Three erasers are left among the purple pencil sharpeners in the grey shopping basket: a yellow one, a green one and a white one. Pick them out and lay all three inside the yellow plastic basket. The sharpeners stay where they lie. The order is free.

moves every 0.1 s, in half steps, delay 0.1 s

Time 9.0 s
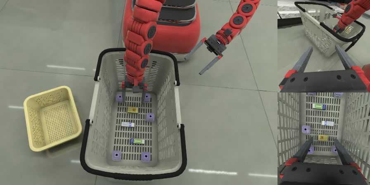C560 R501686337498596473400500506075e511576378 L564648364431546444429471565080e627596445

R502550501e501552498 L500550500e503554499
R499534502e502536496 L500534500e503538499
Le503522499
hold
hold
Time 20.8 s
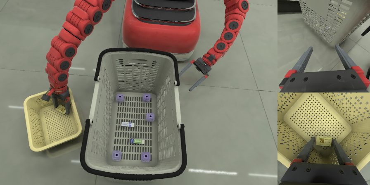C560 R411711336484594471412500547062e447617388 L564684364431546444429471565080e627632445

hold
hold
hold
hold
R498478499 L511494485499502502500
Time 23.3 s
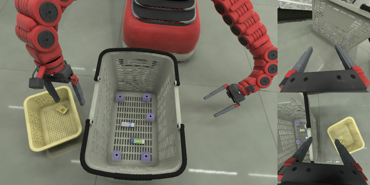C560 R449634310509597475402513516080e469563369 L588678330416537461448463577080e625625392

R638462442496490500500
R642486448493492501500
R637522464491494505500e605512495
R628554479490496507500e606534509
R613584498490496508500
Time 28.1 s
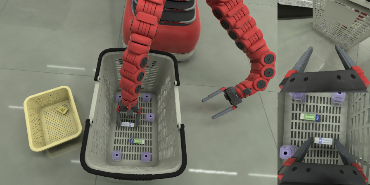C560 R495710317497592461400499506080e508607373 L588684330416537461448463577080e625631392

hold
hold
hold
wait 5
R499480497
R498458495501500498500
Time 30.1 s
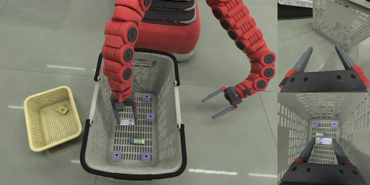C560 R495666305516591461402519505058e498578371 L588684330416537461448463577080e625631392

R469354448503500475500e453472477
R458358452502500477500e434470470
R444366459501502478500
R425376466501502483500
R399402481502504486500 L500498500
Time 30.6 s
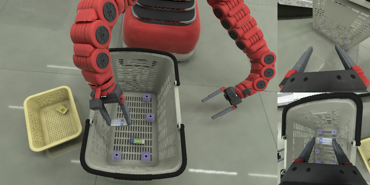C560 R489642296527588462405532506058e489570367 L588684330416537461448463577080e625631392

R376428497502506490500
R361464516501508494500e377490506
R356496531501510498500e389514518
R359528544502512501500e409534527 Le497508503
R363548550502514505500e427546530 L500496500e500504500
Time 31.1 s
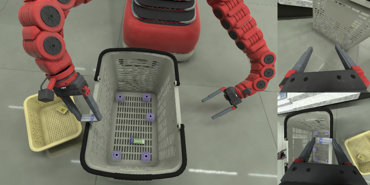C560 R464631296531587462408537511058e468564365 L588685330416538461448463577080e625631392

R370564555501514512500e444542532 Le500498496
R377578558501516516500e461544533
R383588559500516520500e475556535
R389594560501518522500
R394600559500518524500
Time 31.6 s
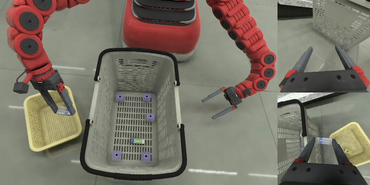C560 R440644306520589460407530520058e456572372 L588684330416537461448463577080e625631392

R396604560499520526500
R402610561498520528500
R407612559498522530500
R413616557498522530500e507578527
R418620555498520530500e505582528
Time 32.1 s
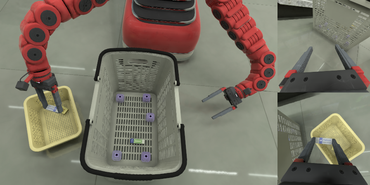C560 R421665317501591458407516532058e454585378 L588684330416538461448463577080e625631392

R424624551497518527500e498588528
R433626546496518524500e497596525
R447622540495516520500
R463608529495512515500
R477588521
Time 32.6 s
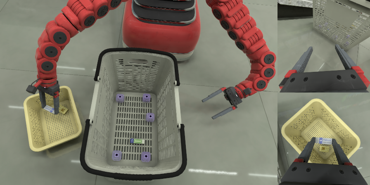C560 R408689326482589458409502542058e453602383 L588684330416538461448463577080e625631392

R489564510497506507500
R498540505
R499520502
hold
hold
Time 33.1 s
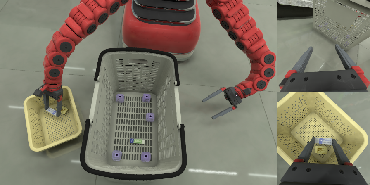C560 R405699328477588457411499545058e452612385 L588684330416538461448463577080e625631392

hold
hold
R502514501498500499500
R503530503
R504546506
R503550503
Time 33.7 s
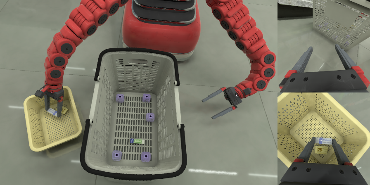C560 R405702328477587457411499546058e452614385 L588684330416538461448463577080e625631392

R503546503
R502538501498500499515
hold
hold
hold
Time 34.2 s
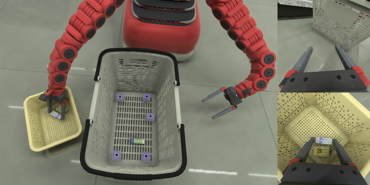C560 R406710328478587457411500546073e449620387 L588684330416538461448463577080e625631392

R502500501
hold
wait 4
R502496501
hold
hold
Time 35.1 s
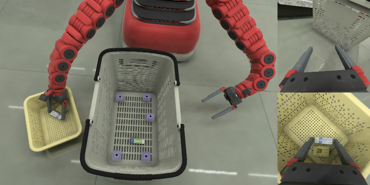C560 R406711329478587456411500546073e449621387 L588684330416538461448463577080e625631392

hold
R502478501500498500500e502474490
R503454499e502442477
R509418491499496497500e501402468
R515390482498496495507
R529370469499494493500
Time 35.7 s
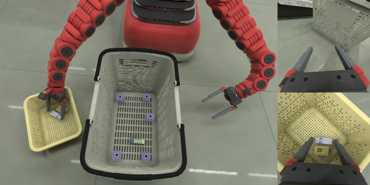C560 R406706328478587456411500545073e449615385 L588684330416537461448463577080e625631392

R541362459498492490500
R550360448499490488500
R555360442499488487500e504378476
R558364436499488487500e528412477
R560366431497486488500e550444481
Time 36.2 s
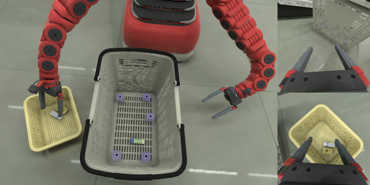C560 R413681321485587453409506540080e449588379 L588684330416537461448463577080e625631392

R567372429497488488500e562464480
R574378428499486488500
R581384427498486490500
R587388425498486490500e549472470 Le500502500
R594392424497486492500e554474468 L499496502
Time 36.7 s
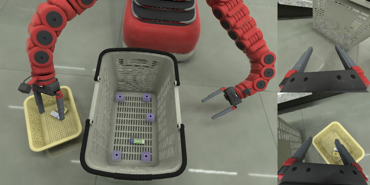C560 R426658307496587451406514532080e458577375 L588684330416537461448463577080e625631392

R600398425496488494500e557474467
R608404426495486496500e557466467
R616414429495488496500
R622424435494488499500
R630436441496488500500
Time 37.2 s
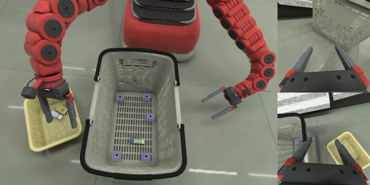C560 R443640294503586449405518524080e469571369 L588684330416537461448463577080e625631392

R641454452495488502500
R644472462497488503500e599496486
R649500477496488505500 L500498500
R646524494495490506500
R638554510496490509500
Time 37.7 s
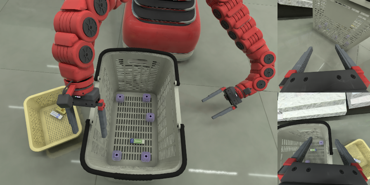C560 R471631283507584447403517515080e486567365 L588684330416537461448463577080e625631392

R625576524495492511500
R610596534497492512500
R594610540497492512500
R579618544497494512500
R567628546497494512500
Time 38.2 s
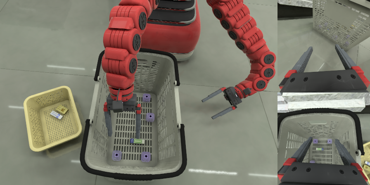C560 R495645287505583445401512509080e506575370 L588685330416537461448463577080e625631392

R554634545496494514500e537548510
R545640540497494512500e521548497
R537640534495494511500
R526640529498494510500
R514632526498496510500
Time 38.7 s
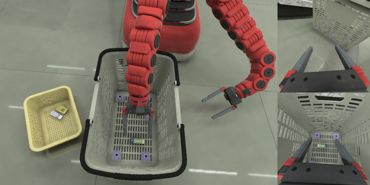C560 R506671294501582443400504505080e513585372 L588685330416538461448463577080e625631392

R505620522
R502594514500498504500
R500572509
R502542501
R500520500
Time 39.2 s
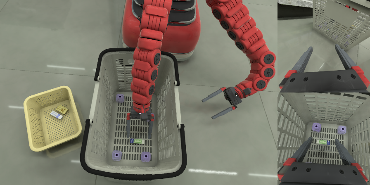C560 R508693298498582443400499503080e515600370 L588685330416538461448463577080e625631392

hold
hold
hold
hold
hold
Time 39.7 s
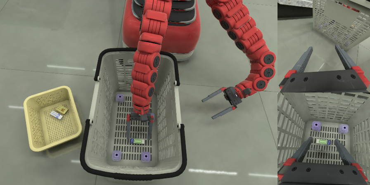C560 R508696298498582443400500502080e515604371 L588684330416537461448463577080e625631392

hold
R499500502
hold
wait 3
R498510499
R496524498498500499500
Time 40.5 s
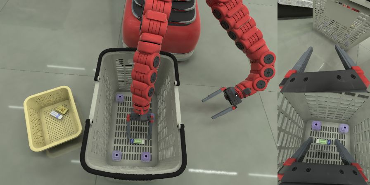C560 R508696298498582443400500502080e515604371 L588685330416537461448463577080e625631392

R495542498
R495550498498502499500
R502548496
R501544498
R503536499
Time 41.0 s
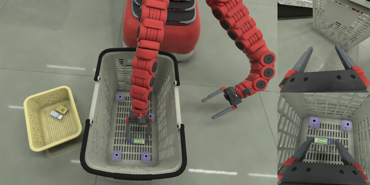C560 R507705298498582443400499503080e513611371 L588685330416538461448463577080e625631392

R503528499
R501516498
hold
hold
R499500502498500499474
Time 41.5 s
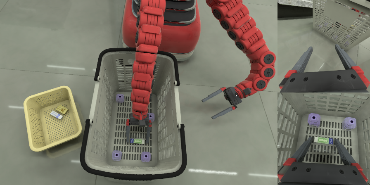C560 R507709297498582443400500503080e512618372 L588684330416537461448463577080e625631392

hold
hold
hold
hold
hold
R498476499500500500490
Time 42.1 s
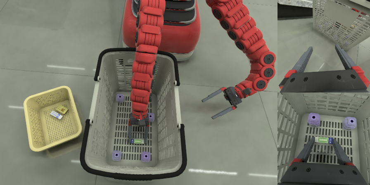C560 R507710297498582442400500503062e512619372 L588684330416537461448463577080e625631392

R498452495
R497414488
R497384479501500498500
R496362474502498495500e491366467
R493350468503498493500e478364475
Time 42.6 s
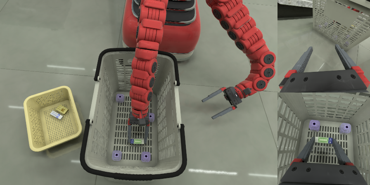C560 R507700295498581442400500503061e512608369 L588684330416537461448463577080e625631392

R487348466504498491500
R479348460503498488500e470396493
R472348456503500488500e476420500
R465348456503500488500e479434503
R454350457502500490500
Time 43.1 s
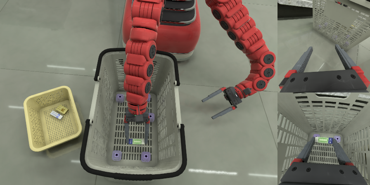C560 R504672288504582443400506502061e508585366 L588684330416537461448463577080e625632392

R443354461502500490500
R432358467502502490500
R416362473501502492500
R400374483501504492500
R383390495501504492500e415464494 Le500502500
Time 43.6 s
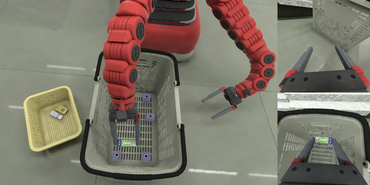C560 R494645280509582444401512503061e500573365 L588685330416537461448463577080e625631392

R368414510501506494500e408494504 Le501502498
R357438525500506496500e405508512 Le499502502
R352466540501508498500e409514520
R352494551500510500500e411516526 Le499502502
R355516559501512503500e422518531
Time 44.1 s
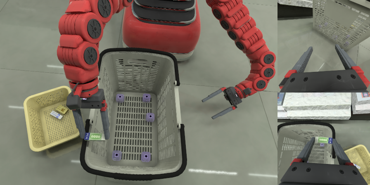C560 R469630282509582444401516507061e484570366 L588685330416538461448463577080e625632392

R357536564500514504500e430514534
R365552570499514506500e441526539
R370564573499516508500
R377576574498518510500
R383584574500520511500
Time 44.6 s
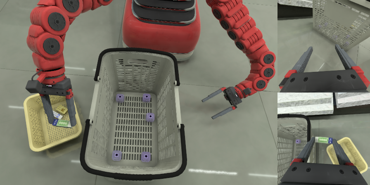C560 R443637294503582443402513515061e470574373 L588685330416538461448463577080e625632393

R388594572499520513500
R395602571499520513500
R398608570496522514500
R407616570494522513500e447538524
R416620565494522513500e437530518
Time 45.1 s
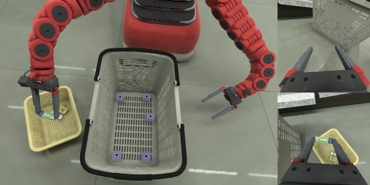C560 R421655307490581443404507527061e462583380 L588684330416538461448463577080e625632393

R424624560494520513500e443550514
R434632558497520512500
R441636552498518510500
R454634543497516507500
R469622530496512505500
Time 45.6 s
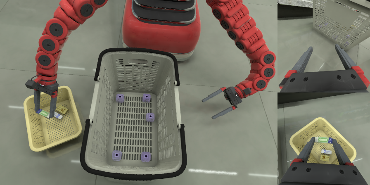C560 R407679318476578442408501539061e453595383 L588684330416538461448463577080e625632393

R487600518497508503500
R496574509
R505546504497504501500
hold
R505508498
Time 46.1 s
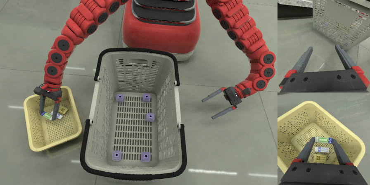C560 R402698322471577443411500545061e452614386 L588684330416538461448463577080e625632392

hold
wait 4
R500496500
R498496499
hold
hold
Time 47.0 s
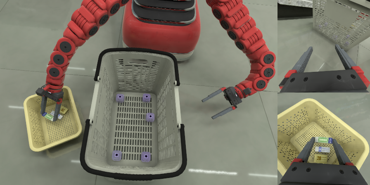C560 R402699322471576443411500545061e453616387 L588684330416538461448463577080e625632392

R501496498
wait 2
R501514503498498499500
R501532503
R503550503
R503556503498500499500
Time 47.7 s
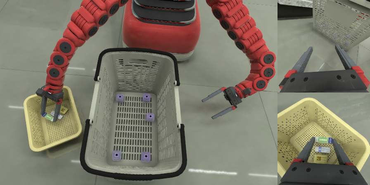C560 R402700322471576442411500545061e452617387 L588684330416538461448463577080e625632392

R505552504
R503542503498500499515
hold
hold
hold
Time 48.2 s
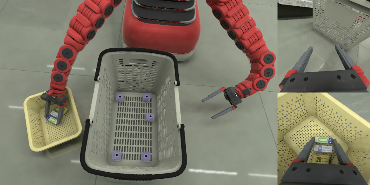C560 R403710322471576442411500545068e448624389 L588684330416538461448463577080e625632392

hold
R499498502
hold
hold
hold
R500478500
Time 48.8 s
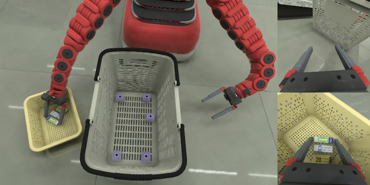C560 R403710322471576442411501545076e448625390 L588684330416538461448463577080e625632392

R499456502502500501500
R502420501504500500500
R503390503508500497500e521384463
R511372509515500491500e505344456
R519368517521502488503e491320461
